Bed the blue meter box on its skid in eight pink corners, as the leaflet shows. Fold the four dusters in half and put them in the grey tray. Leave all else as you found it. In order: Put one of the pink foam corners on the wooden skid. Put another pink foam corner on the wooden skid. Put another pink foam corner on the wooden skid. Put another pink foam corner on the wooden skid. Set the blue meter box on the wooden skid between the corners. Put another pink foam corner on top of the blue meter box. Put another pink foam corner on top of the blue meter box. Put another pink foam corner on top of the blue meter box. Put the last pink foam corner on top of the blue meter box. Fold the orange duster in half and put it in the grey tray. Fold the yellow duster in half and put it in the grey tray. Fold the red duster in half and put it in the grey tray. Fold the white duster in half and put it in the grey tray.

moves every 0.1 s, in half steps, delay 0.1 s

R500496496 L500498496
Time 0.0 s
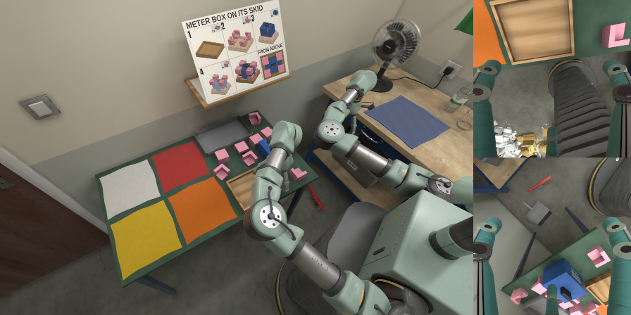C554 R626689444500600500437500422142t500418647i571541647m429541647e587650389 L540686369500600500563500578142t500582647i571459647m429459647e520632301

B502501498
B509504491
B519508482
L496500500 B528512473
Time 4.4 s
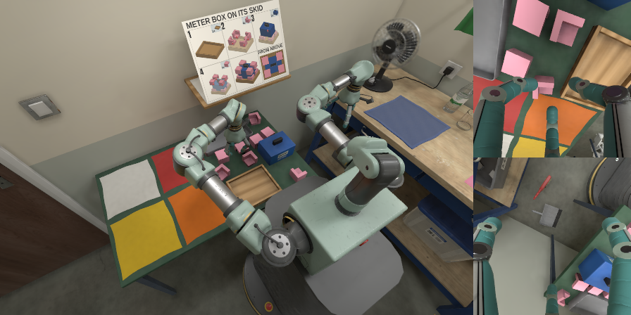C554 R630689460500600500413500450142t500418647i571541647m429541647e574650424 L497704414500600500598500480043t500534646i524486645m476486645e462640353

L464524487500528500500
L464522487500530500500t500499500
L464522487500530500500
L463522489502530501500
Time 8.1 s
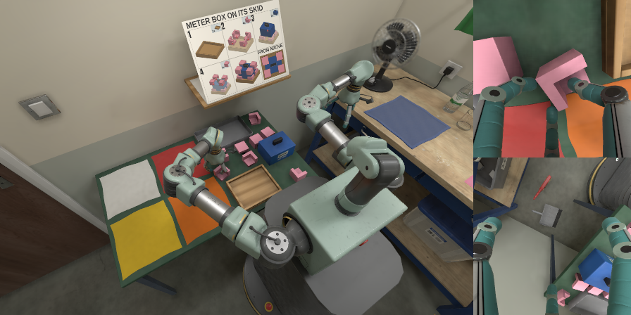C554 R630689460500600500413500450142t500418647i571541647m429541647e574650424 L476735408500600500571500430049t500533647i528483647m472483647e453657344

hold
hold
hold
Lt500495500i495503500m505503500
hold
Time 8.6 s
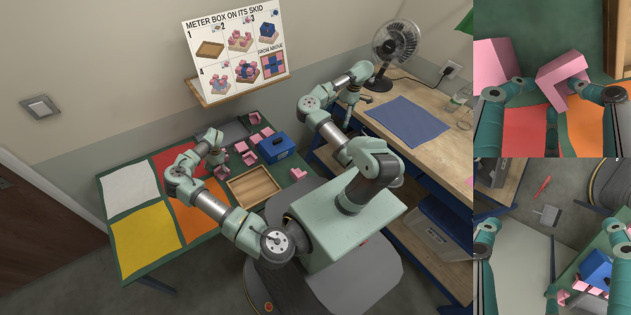C554 R630689460500600500413500450142t500418647i571541647m429541647e574650424 L476735408500600500571500430048t500532647i527484647m473484647e453657344

Lt500495500i495503500m505503500
Lt500495500i495503500m505503500
Lt500495500i495503500m505503500
Lt500495500i495503500m505503500
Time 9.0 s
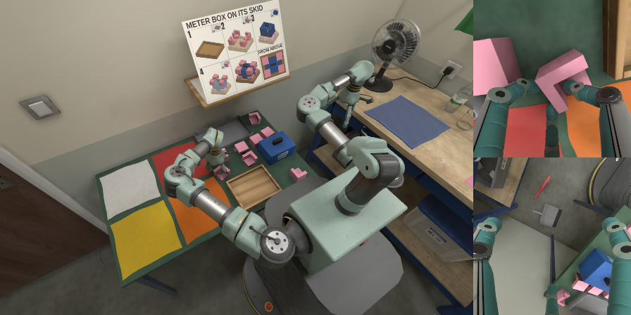C554 R630689460500600500413500450142t500418647i571541647m429541647e574650424 L476735408500600500571500430033t500525647i521488647m479488647e453657344

Lt500495500i495503500m505503500
Lt500495500i495503500m505503500
Lt500495500i495503500m505503500
Lt500499500i495503500m505503500
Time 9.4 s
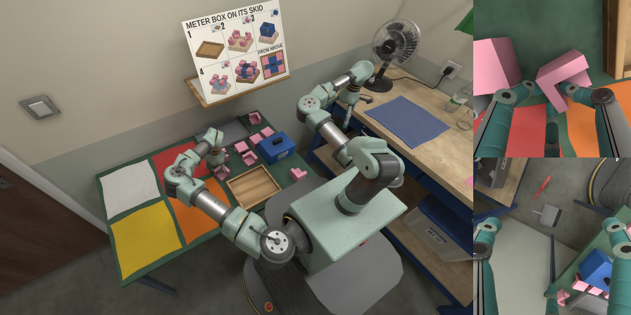C554 R630689460500600500413500450142t500418647i571541647m429541647e574650424 L476735408500600500571500430022t500520647i516490647m484490647e453657344

Li500501499m506504499
Lt500500499m506504499
Lt500496499i496503498m503503498
Lt500492497i490506496m507505495
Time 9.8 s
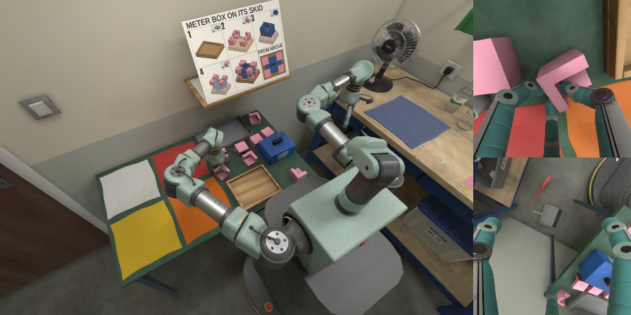C554 R630689460500600500413500450142t500418647i571541647m429541647e574650424 L476735408500600500571500430019t500521647i515491646m488492647e453657344

Lt500488495i486508493m512508492
Lt500487494i487509493m513509492
Lt500487494i493508496m508508495
Li496508497m505508496
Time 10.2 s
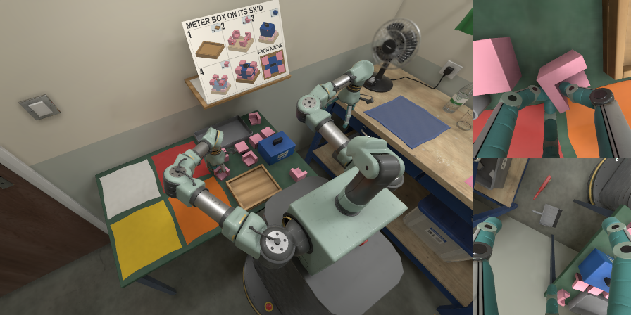C554 R630689460500600500413500450142t500418647i571541647m429541647e574650424 L476735408500600500571500430009t500519646i507494644m494493644e453657344

Lt500488495
hold
Li496508496m504509496
hold
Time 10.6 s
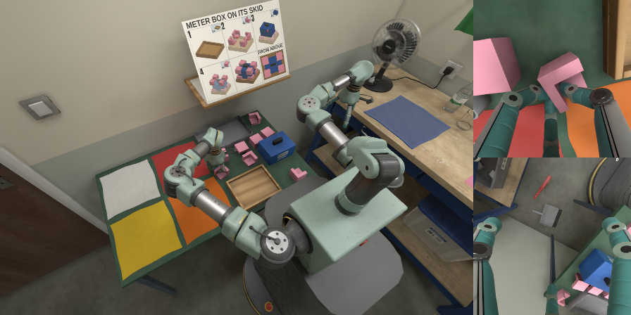C554 R630689460500600500413500450142t500418647i571541647m429541647e574650424 L476735408500600500571500430008t500519646i507494644m494494644e453657344

hold
L502486496m503508497
L502472496
L503454495
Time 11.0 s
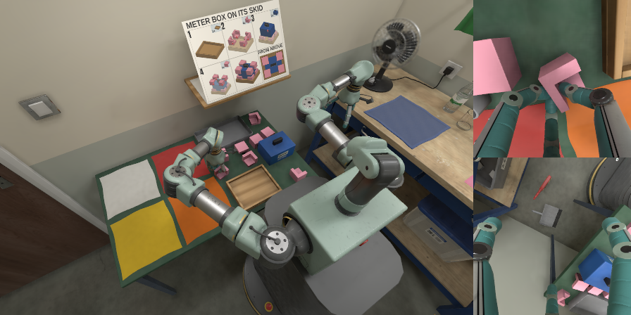C554 R630689461500600500413500450142t500418647i571541647m429541647e574650424 L476734408500600500571500430007t500519646i507495644m494495644e453656344

L504442493t500487494i497507497m502508497
L505436489500496500500
L509440487500490500500
L513456482500482500500t500489495i492505495m508505495
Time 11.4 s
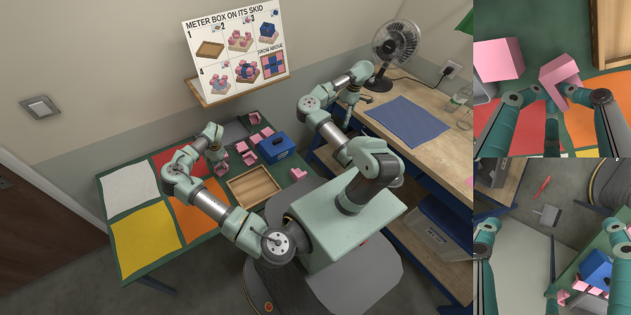C554 R630689460500600500413500450142t500418647i571541647m429541647e574650424 L477723407500600500573500432007t500519646i507496644m494496644e452650342

L515476478500474500500
L516490477500468500500
L517496475500466500500
L519498474500466500500
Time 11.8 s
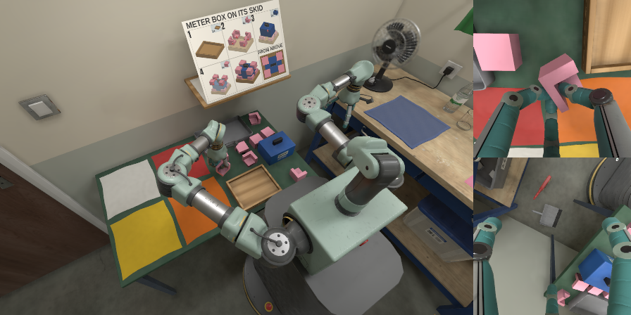C554 R630689460500600500413500450142t500418647i571541647m429541647e574650424 L480720403500600500584500446007t500518646i506495644m494495644e451649340

L519498474501466498500
L519498474501466498500
L517498475500466500500
L517498475500468500500
